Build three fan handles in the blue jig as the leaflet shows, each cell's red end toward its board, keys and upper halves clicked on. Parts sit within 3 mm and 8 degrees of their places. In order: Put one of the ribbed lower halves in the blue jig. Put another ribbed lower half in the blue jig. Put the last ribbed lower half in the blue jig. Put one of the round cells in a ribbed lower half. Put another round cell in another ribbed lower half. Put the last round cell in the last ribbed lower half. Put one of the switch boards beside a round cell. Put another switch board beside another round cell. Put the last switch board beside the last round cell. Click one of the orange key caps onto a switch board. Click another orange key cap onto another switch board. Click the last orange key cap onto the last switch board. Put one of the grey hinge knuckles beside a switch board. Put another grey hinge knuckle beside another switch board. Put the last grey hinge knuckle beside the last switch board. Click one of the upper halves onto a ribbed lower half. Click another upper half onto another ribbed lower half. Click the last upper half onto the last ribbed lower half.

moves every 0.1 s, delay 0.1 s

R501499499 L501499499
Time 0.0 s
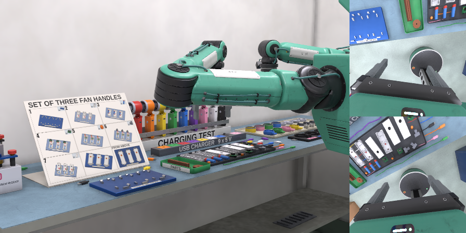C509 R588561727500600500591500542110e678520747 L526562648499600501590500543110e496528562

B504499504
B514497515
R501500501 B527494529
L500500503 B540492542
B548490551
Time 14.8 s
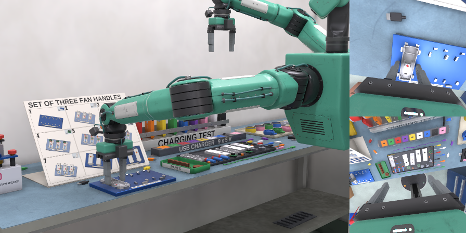C509 R543509740500600500574500567110e626479772 L448608622499600500573501568046e507535551

L506484505
L511486511
L518491520500501500500
L526496529
L532498536
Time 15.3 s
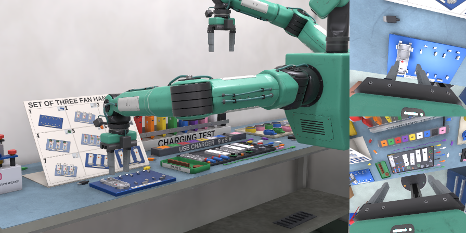C509 R543509740500600500574500567110e627479772 L454603630499600500574501568046e506535553

L536499540500501500500
L538499542
L538498543500501499500
L538499542e482490530
L538499542e481488533
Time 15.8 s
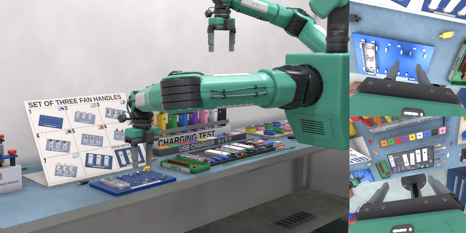C509 R543509740500600500574500567110e626479772 L471603650499600499574501567046e497531564

L537498542501501500500
L538499542
L538499542500501500500
L537499542500501500500e483490548
L537499543e485490551
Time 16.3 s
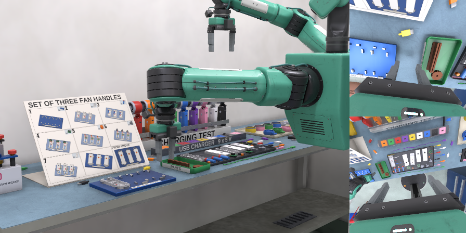C509 R543509740500600500574500567110e626479772 L490603673499600500575501566046e487526586

L538499543501501500500e488493552
L538499542e491495553
L537498542500501500500e494496557
L537498542500501500500e497496558
L538499542e500497557
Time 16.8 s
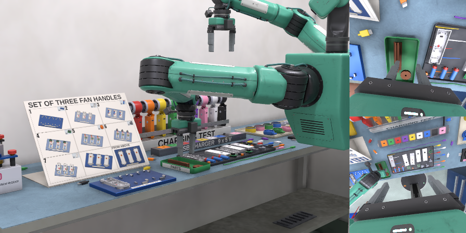C509 R543509740500600500574500567110e626479771 L509603697499600500576501564046e482523615

L538499542501501499500e504499557
L538499542e507499556
L537499543500501500500e511501558
L537499543e514502557
L537500542501501500500e517503554
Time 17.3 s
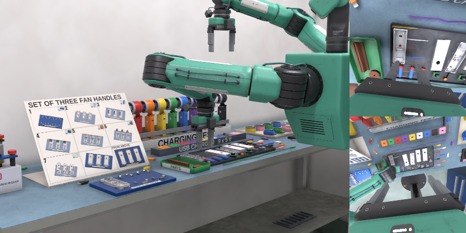C509 R543509740500600500574500567110e626479771 L528603720499600500577501563046e486522645

L537499541501501500500e519501550
L535500539501501500500
L532502536501501500500
L526505529
L520507522500501500500
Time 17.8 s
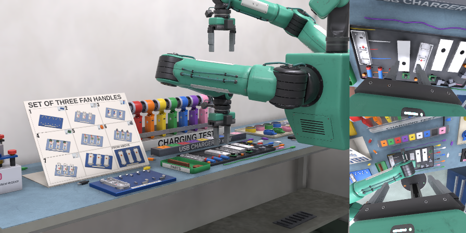C509 R543509740500600500574500567110e626479771 L546604741499600500578500562046e497524669

L513508514
L508507508
L504504503501500500500
hold
hold
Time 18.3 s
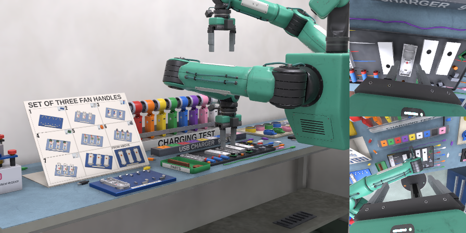C509 R543509740500600500574500567110e626479771 L551607747499600500579500561046e500527674

hold
hold
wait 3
L500503500
L499506500e502502503
L499508500
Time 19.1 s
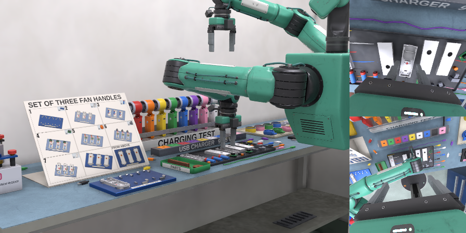C509 R543509740500600500574500567110e626479771 L550609747499600501579500561046e500527674

L500507500
L501507499
L501506499
L501504499
L501502499
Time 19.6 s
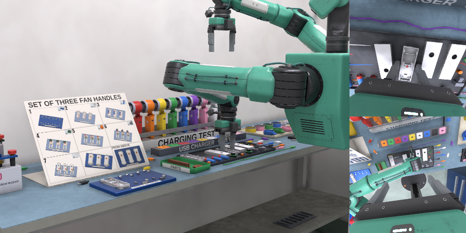C509 R543509740500600500574500567110e626479771 L550612747499600501579500561046e500529675

hold
hold
hold
L501499500500500500488
hold
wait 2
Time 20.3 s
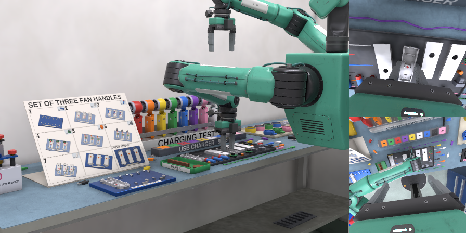C509 R543509740500600500574500567110e626479771 L550612747499600500579500561037e500529675

hold
L500499499500500500496
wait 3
L501496499
L501492499
L500486499
L500481498
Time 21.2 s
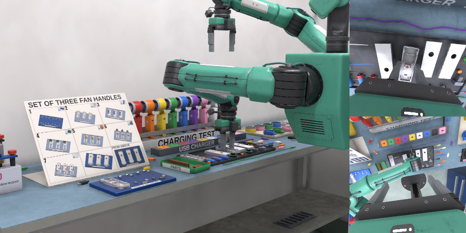C509 R543509740500600500574500567110e626479771 L550610747500600501579500561037e500528674

L497480495
L492482490500499500500
L484487480e487490478
L478492471500499500500e483492470
L472496464e480496462
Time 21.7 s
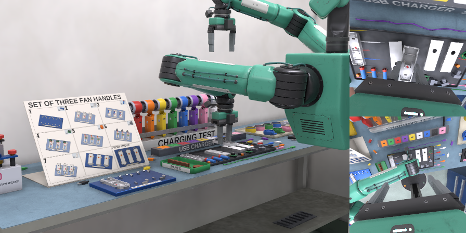C509 R543509740500600500574500567110e626479771 L544602739499600501578500562037e494523664

L468498460499499500500e479498456
L467499458e481499454
L467499458500499500500e483500451
L467499458500499500500e485500448
L467499458
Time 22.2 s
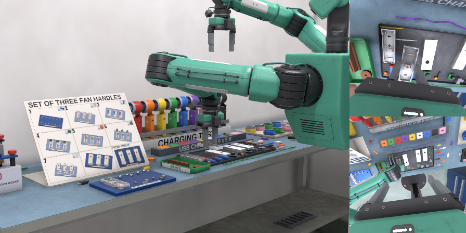C509 R543509740500600500574500567110e626479771 L525602715500600501577500564037e485522638

L467499459499499501500
L467499459
L467499459500499500500e498502448
L467499459500499500500
L467499459
